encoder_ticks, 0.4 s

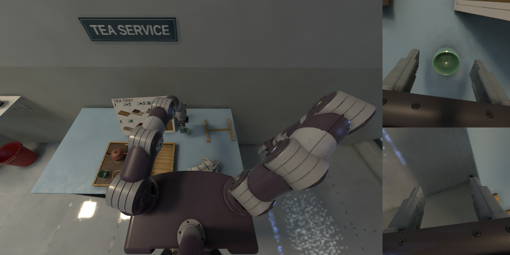R joints 48 24 35 102 1 19 -37, 291 -445 199, 0 0 -100, 21 98 0, 68. L joints -14 72 11 61 0 37 -77, 548 65 88, -1 0 -100, 100 -2 -1, 77. Torso joints 848. Base. Head 0 57. Camera 13 -2 910, 54 0 -84, 0 -100 0
2596,2325,2441,3206,2055,2264,1627,68,1887,2865,2167,2738,2048,2473,1169,77,848,0,0,2048,2048,2697

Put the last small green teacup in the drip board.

2596,2325,2441,3206,2055,2264,1628,68,1866,2955,2144,2655,2048,2491,1190,77,848,0,0,2048,2049,2697
